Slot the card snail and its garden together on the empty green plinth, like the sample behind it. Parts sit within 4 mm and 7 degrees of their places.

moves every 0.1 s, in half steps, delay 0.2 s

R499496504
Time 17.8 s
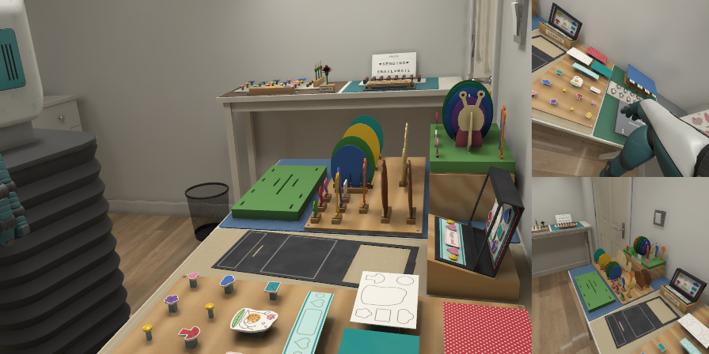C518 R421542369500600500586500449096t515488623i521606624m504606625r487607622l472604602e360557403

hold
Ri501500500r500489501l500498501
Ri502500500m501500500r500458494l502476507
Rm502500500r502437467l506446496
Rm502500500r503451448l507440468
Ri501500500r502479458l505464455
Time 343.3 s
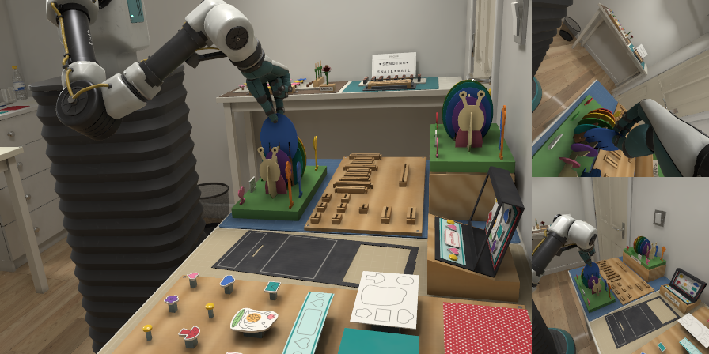C518 R499550509526597500529492595000t515540624i523552625m505553625r490543556l478542551e410535491

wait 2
R500500502502500502500
R498500502503500505500
R498504502503500507500
R498506502
R500510502
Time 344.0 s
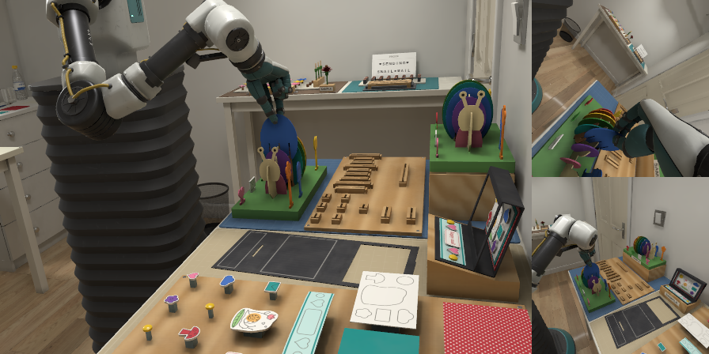C518 R498550509524597502529491595000t515540624i523552625m505553625r490543556l478542551e410534491

R500510502
R500512502
R500510502
R500512502
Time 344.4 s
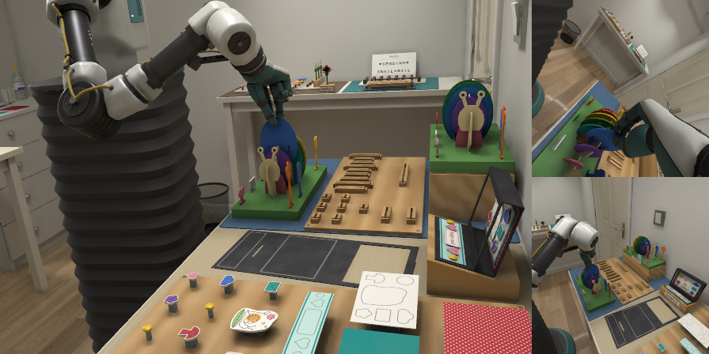C518 R498552509523597502529491595000t515540624i523553625m505553625r490543556l478542551e410535492

R500512502
R500512502m500494497
R500510502
R500510502
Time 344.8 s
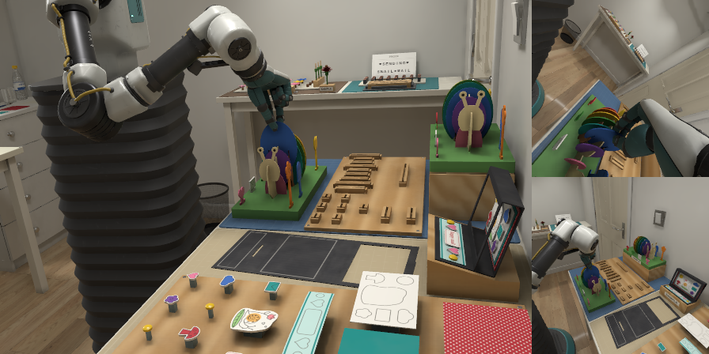C518 R498554509523597502529491595000t515540624i523553625m505553625r490543556l478542551e410536493

R500512502
R500512502
R500512502
R500510502
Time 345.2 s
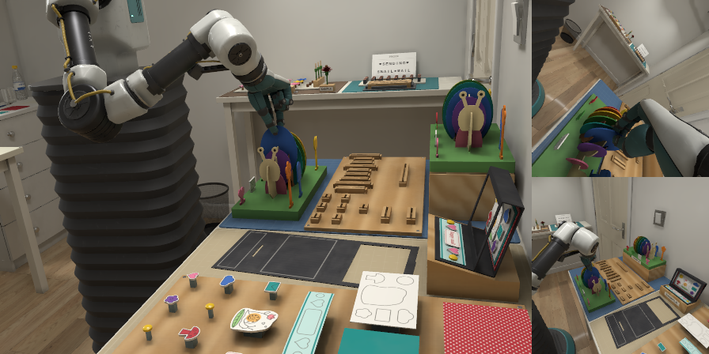C518 R498557509523597502530491595000t515540624i523553625m506553625r490543556l478542551e409537494

hold
hold
hold
hold
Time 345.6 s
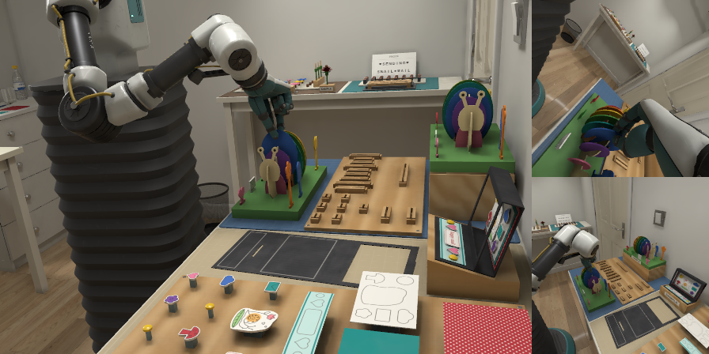C518 R498558509523597502529491595000t515540624i523553625m506553625r490543556l478542551e409538494

hold
Rt501508497i499495498m500497499
Rt500501500i500499500m500499500
Rt500498500i500502500m500502500
Rt500496500i500504500m500504500
Rt500494500i500507500m500506500r500499502l500499501
Rm500505500r501497503l501497503
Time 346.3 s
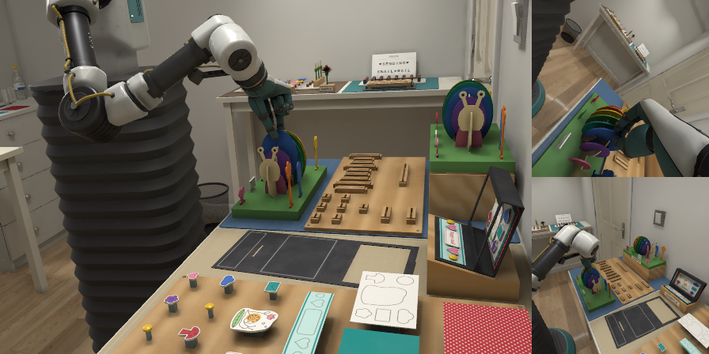C518 R498558509523597502529491595001t514538624i523554626m506555625r490543556l478542551e409538494

Ri501504500r500498506l501498505
Rt501499500r500499504l501499503
R500484502502500500500l500500502
R500466500504498499500i501502500m501500500r500500502l500500502
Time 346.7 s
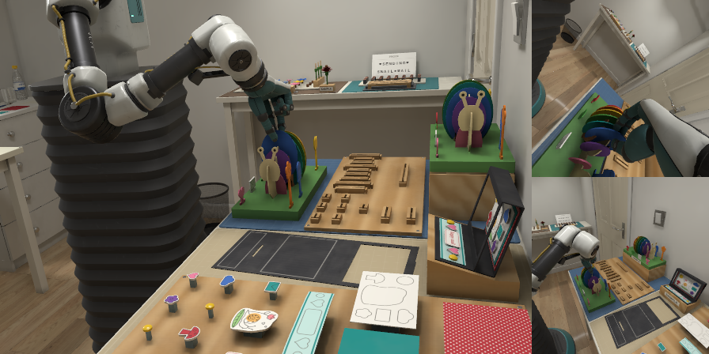C518 R498559509522597502530491595012t514533624i523559625m506560625r490540561l478539555e409538494

R503456492510496500500
R507462481520494502500i500499500r500500502l501500502
R510478475524494502500i500499500r500500502l501500502
R507498481520494502500r500500502
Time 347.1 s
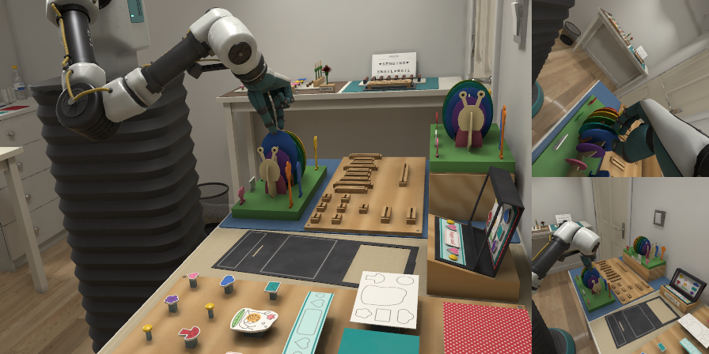C518 R498553508522597507528487595013t515533624i524561625m507560625r490540563l478539557e410533489

R504508491512496500500r500500502l500500501
R502508498l500500501
R502502502
R499500504500500500500
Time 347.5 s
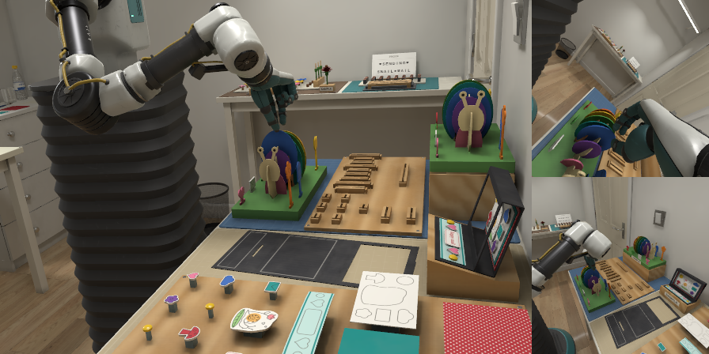C518 R500553505521596519525476594012t515533624i524560625m507560625r490540565l479539559e411530486

hold
hold
hold
hold
R500498502
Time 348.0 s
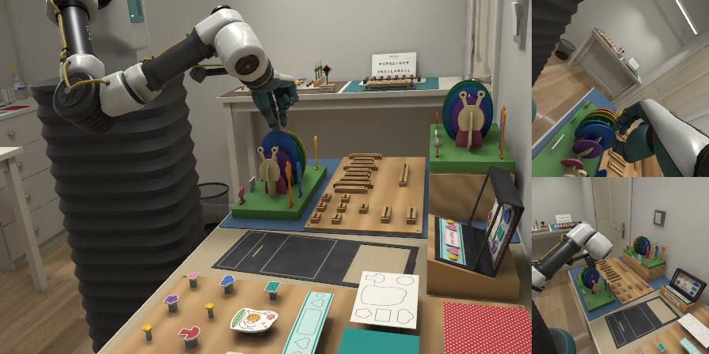C518 R500553505521596519525476594012t515533624i524560625m507560625r490540566l479539560e411530486

hold
R500502500
R500506502
R500508502
R500510502
R500510502
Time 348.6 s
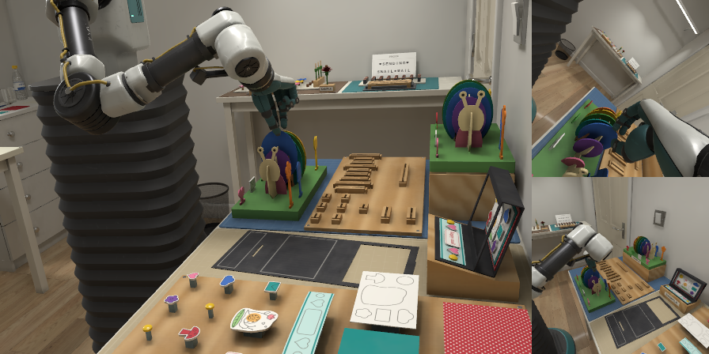C518 R500555505521596519525475594012t515533624i524560625m507560625r490540566l479539560e411531487

R500512502
R500512502
R500514502
R500514502i499501500
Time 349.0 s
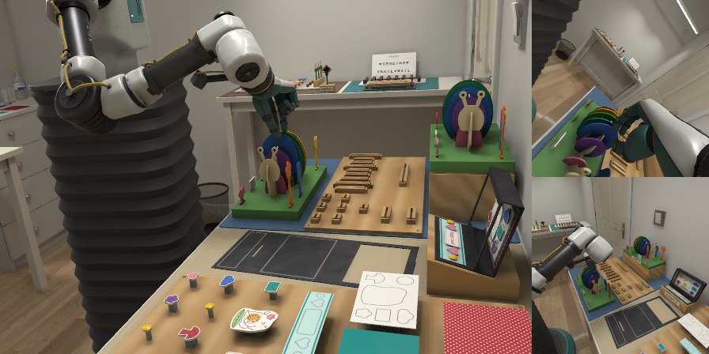C518 R500557505521596520525475594012t515533624i524560625m507560625r490540566l479539560e411532488

R500512502
R500512502
R500512502
R500510502i501500501
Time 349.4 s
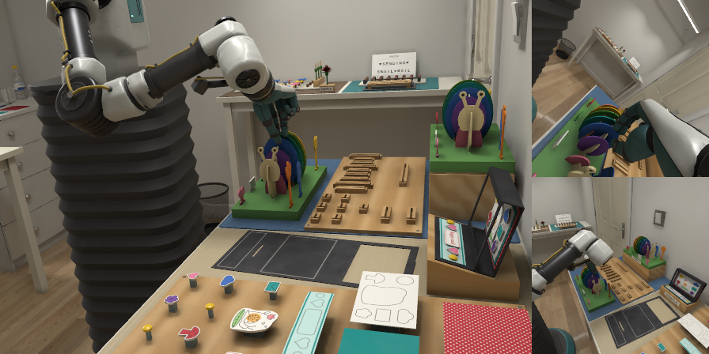C518 R500559505521596519525475594013t515533624i523561625m507560625r490540566l479539560e411533489

hold
hold
R500498502
hold
hold
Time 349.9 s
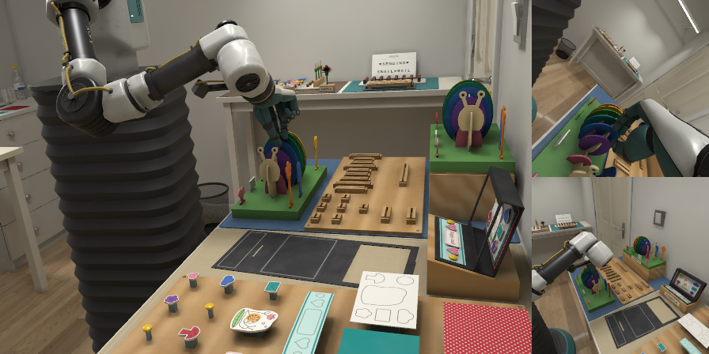C518 R500560505521596520525475594012t515533624i524560626m507560625r490540566l479539560e411533489

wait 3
R500494502
R500488502
R500482502
R500472502i500500499
R494454499
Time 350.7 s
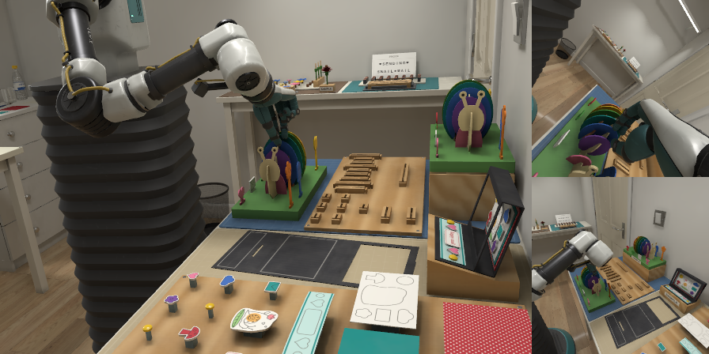C518 R500559505521596519525476594013t515533624i524561626m507560625r490540566l479539560e411533489

R485436491
R469428478
R459430468
R466452476
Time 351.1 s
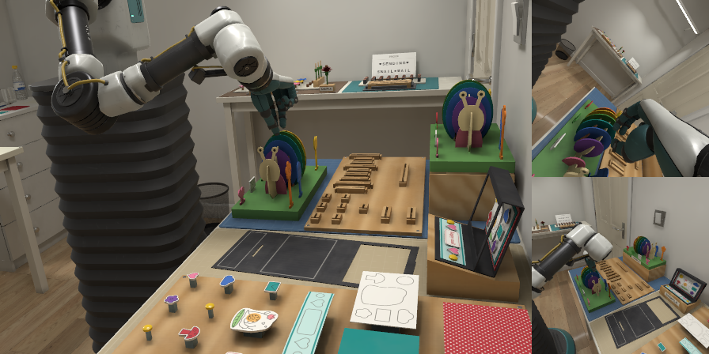C518 R499550504522596519525476594012t515533624i524561625m507560625r490540566l479539560e408526482

R483478491
hold
hold
hold
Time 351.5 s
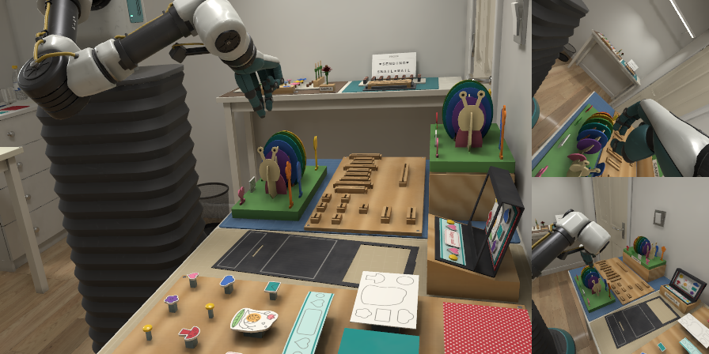C518 R493543499522596519525476594012t515533624i524561625m507560625r490540566l479539560e403519475

hold
hold
R498498500
hold
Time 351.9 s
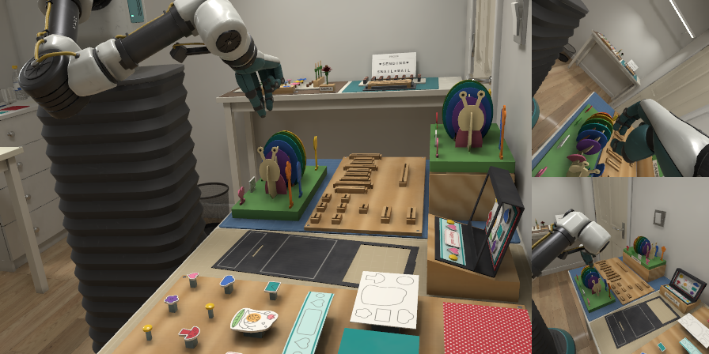C518 R493543500521596519525476594012t515533624i524561625m507560625r490540566l479539560e403519475

hold
hold
R491486494t500493500i500507500m500507500
R482476487t500485500i500514500m500515500
R480476486
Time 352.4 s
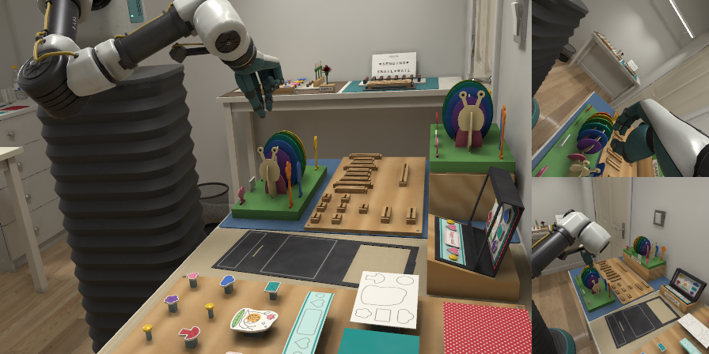C518 R493543499521596519525476594013t515533624i524561625m507561625r490540566l479539560e403518474

R487486496t500492500
R496492501
hold
hold
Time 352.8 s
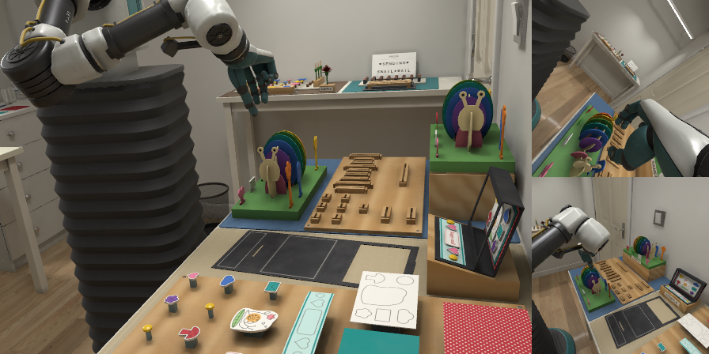C518 R490540497521596519525476594041t515519624i524574625m507575625r490540566l479539560e399512470

hold
hold
R500498502
hold
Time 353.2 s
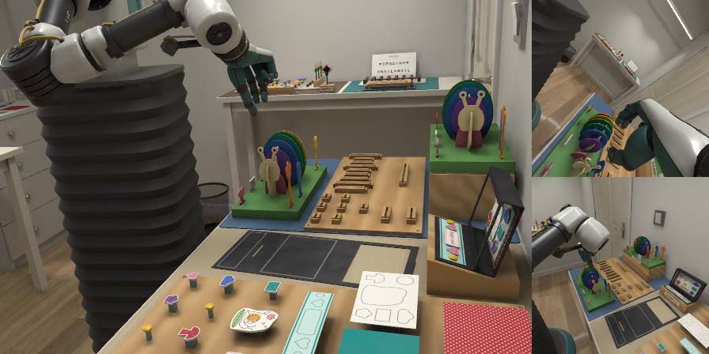C518 R490540497521596519525476594042t515518624i524575625m507575625r490540566l479539560e399512470

hold
hold
hold
hold
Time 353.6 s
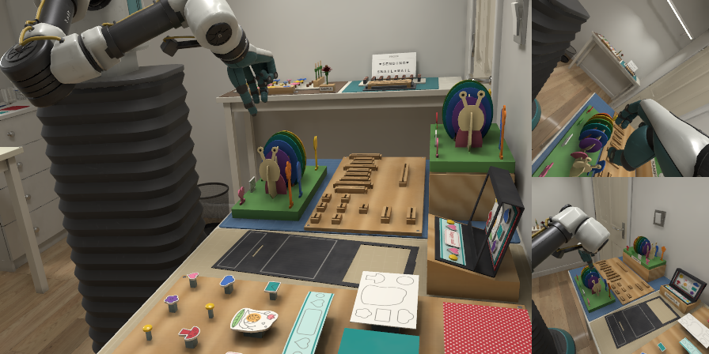C518 R490540497521596519525476594042t515518624i524575625m507575625r490540566l479539560e399512470

hold
hold
hold
hold
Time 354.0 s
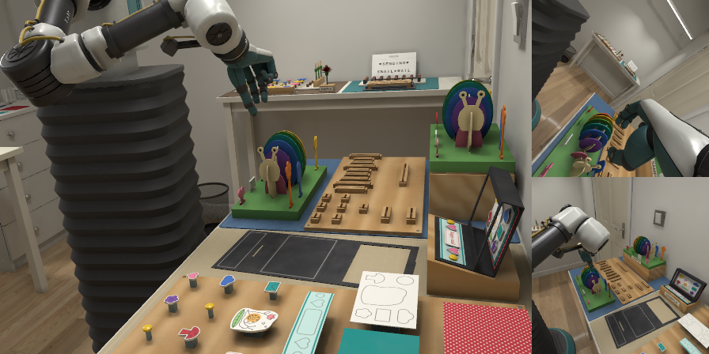C518 R490540497521596519525476594042t515518624i524575625m507575625r490540566l479539560e399512470

done
